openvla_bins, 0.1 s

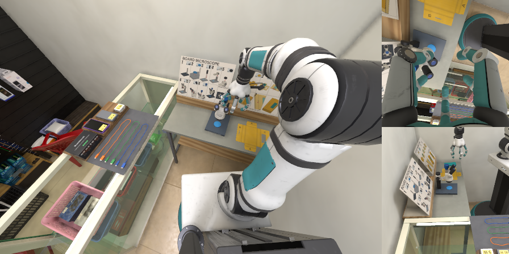R 237 -125 701, 1 57 82, -84 45 -29, 85, tips 0 -50 146, 48 -16 146, 30 41 146, -30 41 146, -48 -16 147. Base. Camera 847, 0 -57 -82

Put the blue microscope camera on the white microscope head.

done
